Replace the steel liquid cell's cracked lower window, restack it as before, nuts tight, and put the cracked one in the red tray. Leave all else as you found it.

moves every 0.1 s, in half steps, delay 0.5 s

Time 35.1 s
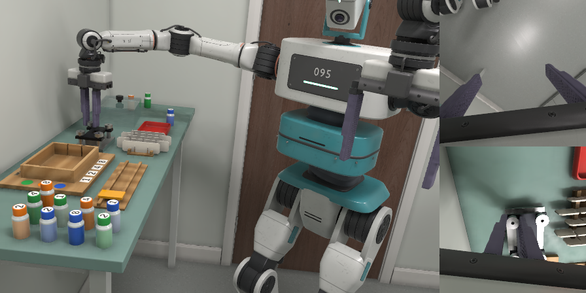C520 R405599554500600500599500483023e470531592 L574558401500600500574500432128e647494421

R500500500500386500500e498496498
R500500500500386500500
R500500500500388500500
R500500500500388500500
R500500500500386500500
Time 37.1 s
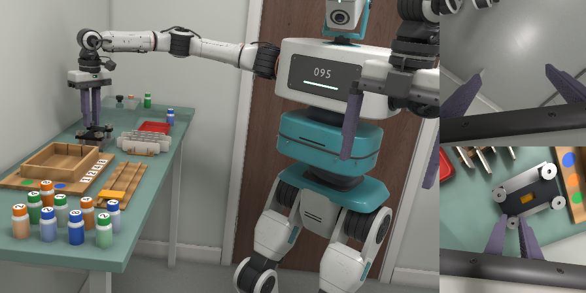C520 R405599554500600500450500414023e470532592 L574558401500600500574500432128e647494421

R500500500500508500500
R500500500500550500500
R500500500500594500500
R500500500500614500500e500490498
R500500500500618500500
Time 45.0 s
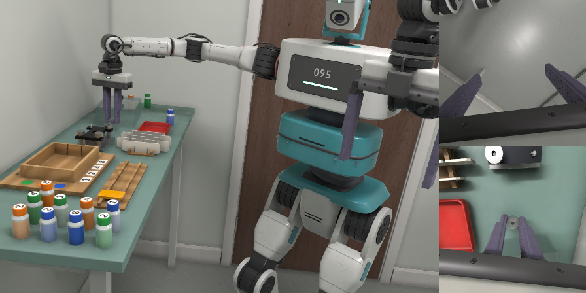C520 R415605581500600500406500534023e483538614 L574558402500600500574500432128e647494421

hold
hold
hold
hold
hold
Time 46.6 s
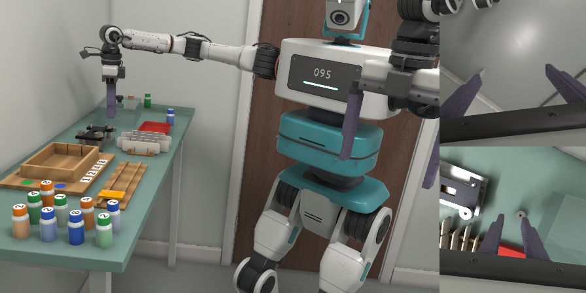C520 R415595575500600499495501600034e481537612 L574558401500600500574500432128e647494421

R506504396500614500500e473488434
R505504414500614502500e480490444
R503502442500612502500
R500502470498578500500
R501502490498532500500
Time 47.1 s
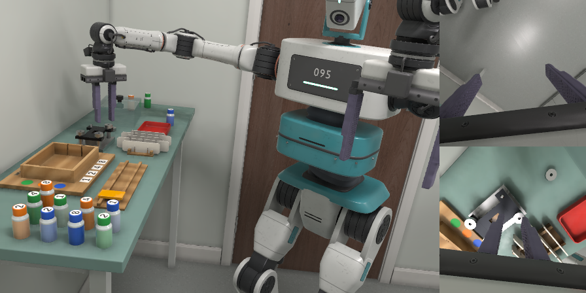C520 R417593548500600500584500555034e473534599 L574558402500600500574500432128e647494421

hold
R500500500
hold
hold
hold
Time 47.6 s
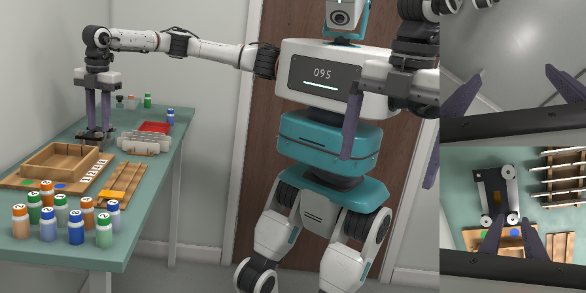C520 R418594531500600500595500469034e468532586 L574558401500600500574500432128e647494421

R500514500
R500526502
R500524502
R498516500500498500466
R500510500
R500506500500500500500
hold
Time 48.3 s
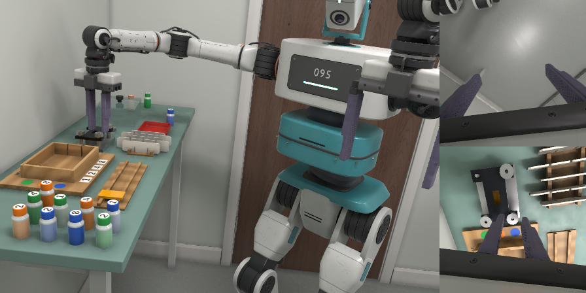C520 R418594531500600500595500469034e468533586 L574558401500600500574500432128e647494421

hold
hold
hold
R500502500500452500500
R500502500500404500500
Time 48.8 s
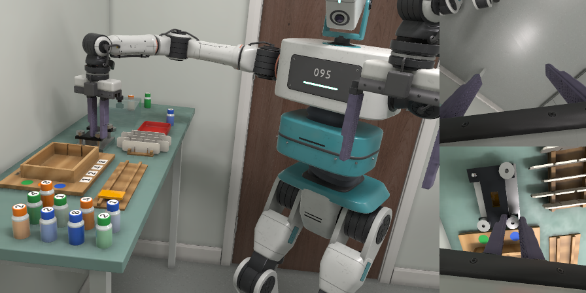C520 R418599531500600500595500470023e468534586 L574558401500600500574500432128e647494421

R500502500500388500500
R500502500500386500500
R500502500500386500500e500498500
R500502500500386500500
R500502500500386500500
R500502500500386500500
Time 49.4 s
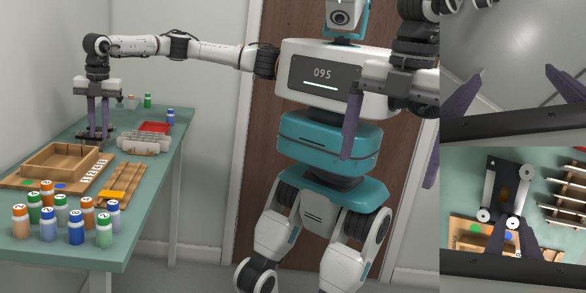C520 R418599531500600500599500516023e468534586 L574558401500600500574500432128e647494421

R500502500500388500500
R498502500500388498500e500492496
R498502500500386498500
R498502500500386500500
R500502500500386500500
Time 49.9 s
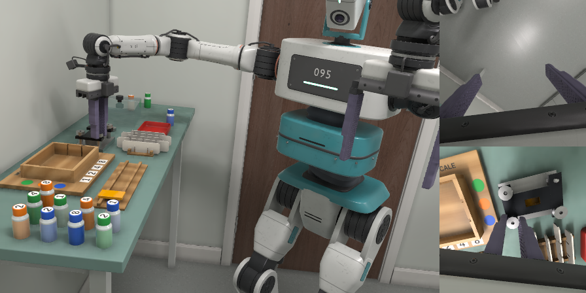C520 R418599531500600500531500595023e468534587 L574558401500600500574500432128e647494421

R500502500500386500500
R500500500500386500500
R500500500500386500500
R500502500500386500500
R500502500500386498500
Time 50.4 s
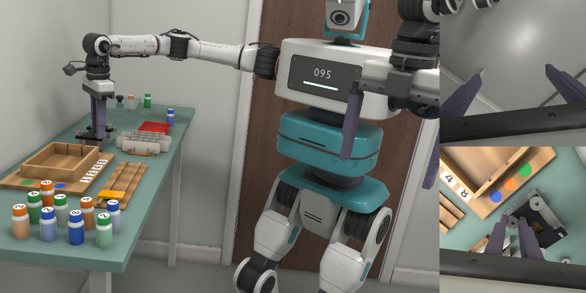C520 R418599531500600500431500572023e468534586 L574558401500600500574500432128e647494421

R500502500500386498500e502494500
R500502500500388498500
R500500500500388498500
R500500500500386498500
R500502500500386498500
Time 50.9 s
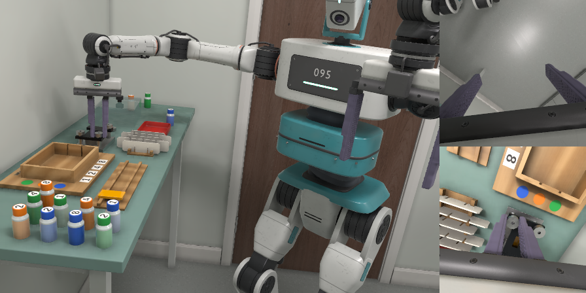C520 R418599531500600500404500471023e468535587 L574558401500600500574500432128e647494421

R500502500500394500510
R500502500500434500500
hold
hold
R500500500500508500500
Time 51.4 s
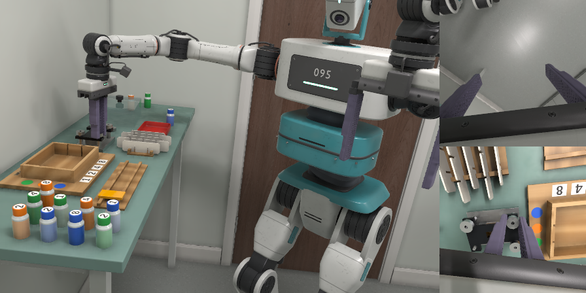C520 R418599531500600500470500404023e468534587 L574558401500600500574500432128e647494421

R500498500500550500500
R500498500500594500500e498494496
R500500500500612500500
R500500498500616500500
R500500500500618500500
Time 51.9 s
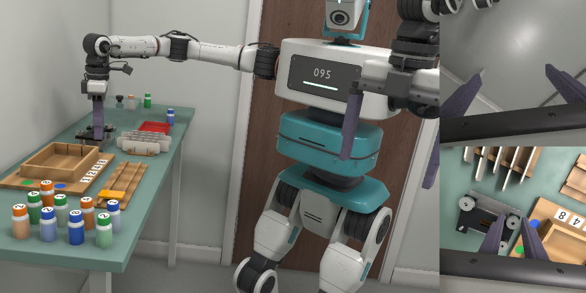C520 R418600531500600500521500402033e468535587 L574558401500600500574500432128e647494421

R500500500500618500500
R500500500500616500500
R500500500500616500500e502494502
R500500500500616500500
R500500500500616500500
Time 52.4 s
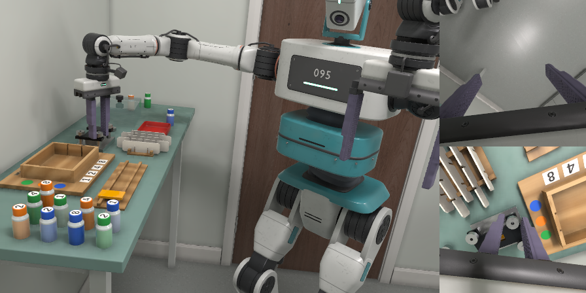C520 R418599531500600500434500425033e468534586 L574558401500600500574500432128e647494421

R500500500500616500500
R500500500500616502500
R500500500500618502500
R500500500500618500500e498494496
R500500500500616498500
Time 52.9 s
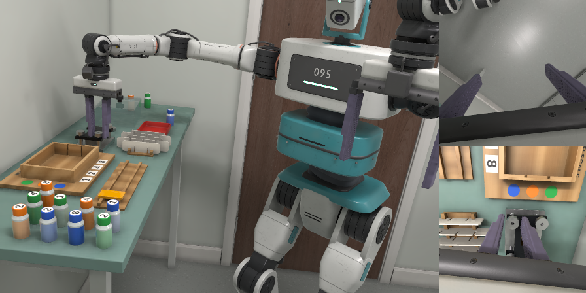C520 R418599531500600500404500527033e468534586 L574558401500600500574500432128e647494421

R500498500500616500500
R500500500500616500500
R500502500502616500500
R500500500502616500500
R500500500500616500500
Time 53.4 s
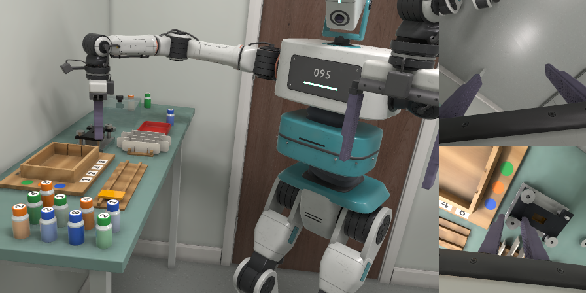C520 R418599531500600500483500598033e468534587 L574558401500600500574500432128e647494421

R500500500500618500500e502494502
R500500500500614500500
R500500500500598500500
R500502500500578500467
R500500500500546500500
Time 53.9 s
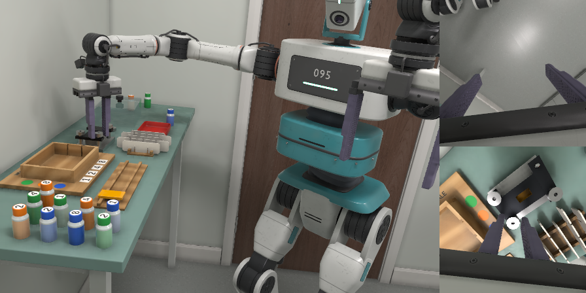C520 R418599531500600500581500559033e468534586 L574558401500600500574500432128e647494421

R500500500500518500500
hold
hold
hold
hold
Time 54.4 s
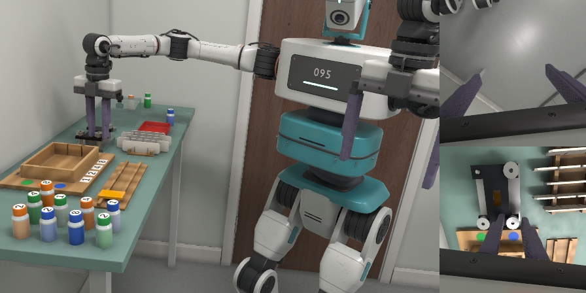C520 R418599531500600500597500477033e468534587 L574558401500600500574500432128e647494421

R500500500500452500500
R500500500500404500500
R500500500500388500500
R500500500500386500500e498494496
R500500500500386500500
R500500500500386500500
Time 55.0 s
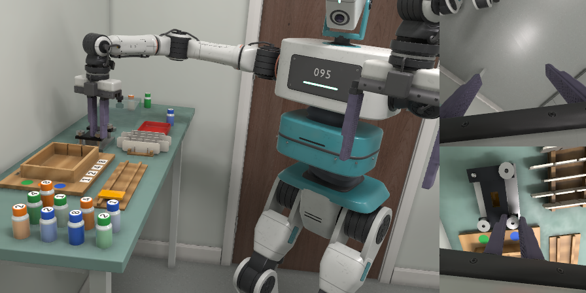C520 R418599531500600500597500474023e468534587 L574558401500600500574500432128e647494421

R500500500500386500500
R500500500500386500500
R498500500500388500500
R498500500500388500500
R498500500500386500500e498494496
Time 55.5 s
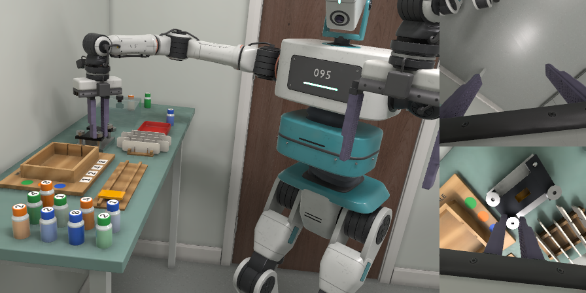C520 R418599531500600500569500573023e468534587 L574558401500600500574500432128e647494421

R498500500500386500500
R500500500500386500500
R500500500500386500500
R500500500500386500500
R500500500500386500500
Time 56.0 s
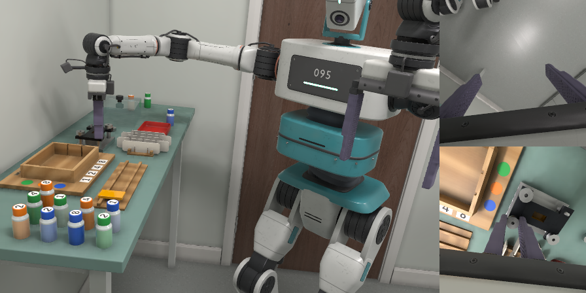C520 R418599531500600500478500598023e468535587 L574558401500600500574500432128e647494421

R500500500500386500500
R500500500500386500500e500496500
R500500500500388500500
R500500500500388500500
R500500500500386500500
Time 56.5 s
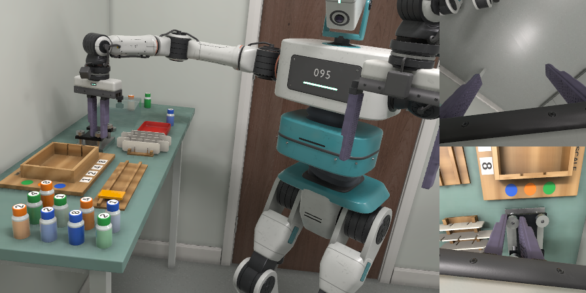C520 R418599531500600500401500514023e468534587 L574558401500600500574500432128e647494421

R500500500500386500500
R500500500500386500500
R500500500500394500510e498494496
R500500500500434500500
hold
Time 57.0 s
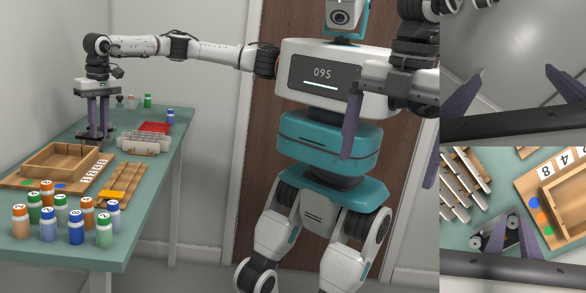C520 R418599531500600500441500419023e468534587 L574558401500600500574500432128e647494421

hold
hold
hold
R500500500500508500500
R500500500500550500500
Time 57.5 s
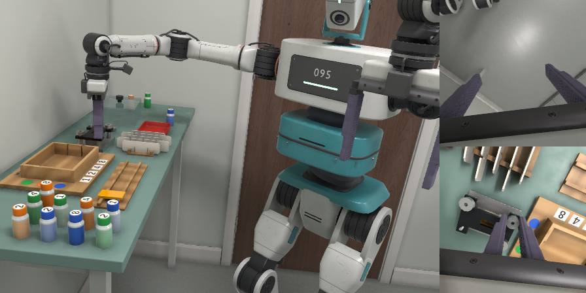C520 R418599531500600500521500402023e468534587 L574558401500600500574500432128e647494421

R500500500500594500500
R500500500500612500500
R500500500500616500500
R500500500500616500500
R500500500500616500500
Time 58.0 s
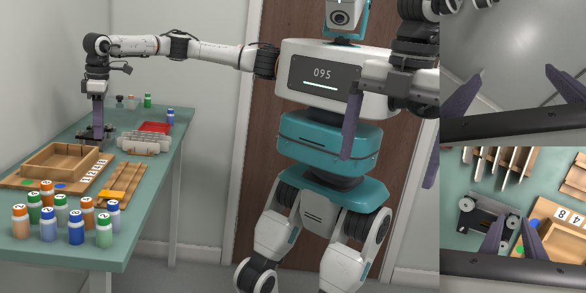C520 R418599531500600500518500402033e468534587 L574558401500600500574500432128e647494421

R500500500500618500500e498494496
R500500500500618500500
R500498498500616500500
R500500500500616500500
R500500500500616500500
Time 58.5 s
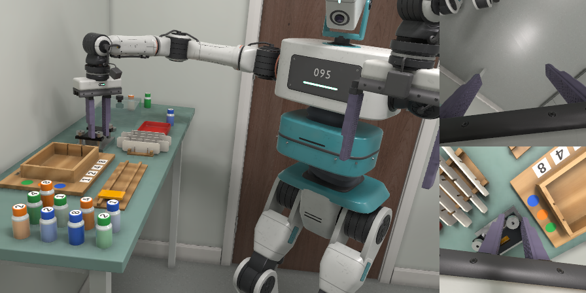C520 R418599531500600500419500441033e468535587 L574558401500600500574500432128e647494421

R500500500500616500500
R500500500500616502500e502494504
R500500500500616502500
R500500500500618500500
R500502500500618500500
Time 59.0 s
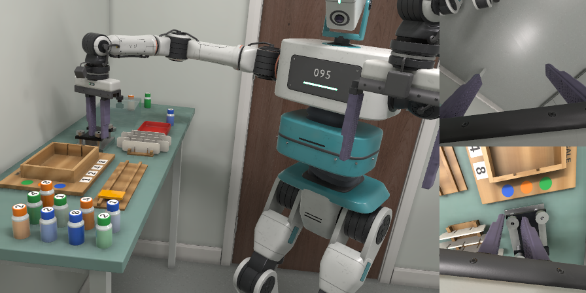C520 R418599531500600500407500538033e468534586 L574558401500600500574500432128e647494421

R500500500500616500500
R500498500500616500500
R500500500500616500500e498494496
R500500500500616500500
R500498500500618500500
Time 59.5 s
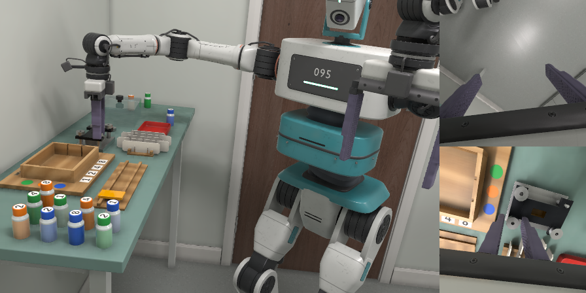C520 R418599531500600500505500600033e468534587 L574558401500600500574500432128e647494421

R500500500500614500500
R500502500500598500500
R500500500500578500467
R500500502500546498500
R500500500500518498500
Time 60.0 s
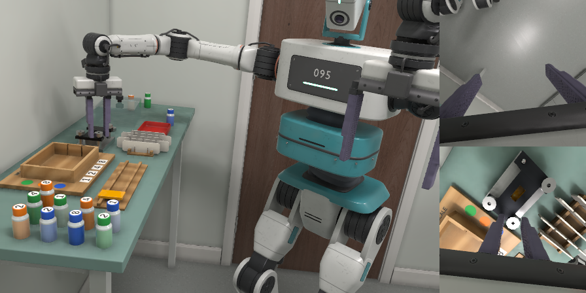C520 R418599531500600500587500550033e468534587 L574558401500600500574500432128e647494421

hold
hold
R500500500
hold
hold
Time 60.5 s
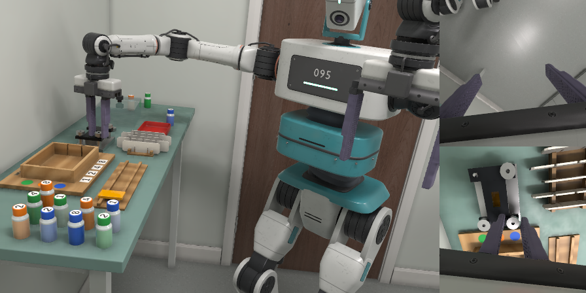C520 R418599531500600500595500470024e468534587 L574558401500600500574500432128e647494421

R500500500500452500500
R500500500500402500500e500492498
R500500500500388500500
R500500500500388500500
R500500500500386500500
R500500500500386500500
R500500500498386500500
